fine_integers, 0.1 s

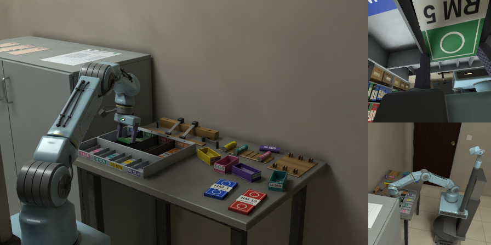R 610 294 62, -25 0 -97, 0 -100 -1, 64. Base. Camera -616 -1030 724, 73 60 -32, 63 -78 -1
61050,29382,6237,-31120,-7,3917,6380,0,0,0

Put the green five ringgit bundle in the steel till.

61104,29393,6067,-31138,1,3878,5470,2,0,0
